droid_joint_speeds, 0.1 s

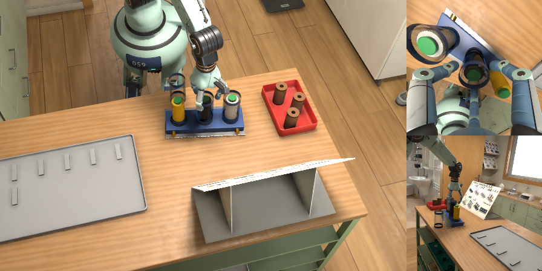R joints -36 19 97 -6 58 112, 393 286 150, 0 0 -100, 30 -95 0, 65, tips 0 -41 146, 35 20 147, -35 20 147. Torso joints 269. Base. Camera 1308 360 1276, -56 -5 -83, -10 99 1

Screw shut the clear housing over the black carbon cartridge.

[0.00, 0.00, 0.00, 0.00, 0.00, -2.24, 0.55, 0.000, 0.000, 0.000, 0.000, 0.000, 0.000, 0.000, 0.000, 0.000, 0.000, 0.000, 0.000, 0.00]
